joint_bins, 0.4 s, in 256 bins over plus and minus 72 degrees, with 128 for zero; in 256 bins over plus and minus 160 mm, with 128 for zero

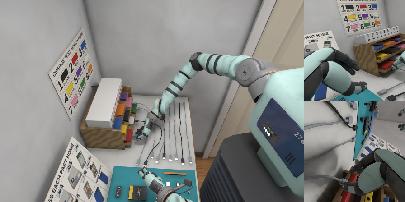R joints 23 70 -61 92 54 7 -56, 470 -347 46, 74 -16 -65, 22 98 1, 12, tips 13 22 104, 13 56 105, 5 37 62. L joints 44 28 -66 91 12 -13 80, 450 -99 142, 3 -72 -69, -78 42 -47, 26, tips 13 -20 104, 18 -58 105, 4 -58 105. Torso joints 325. Base. Camera 505 225 875, -14 -69 -71, -98 19 0

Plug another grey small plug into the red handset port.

136 131 117 127 123 133 131 37 128 128 128 128 128 128 128 128 128 128 128 128 128 128 128 128 83 128 128 128 128 128 128 128 128 128 128 128 128 128
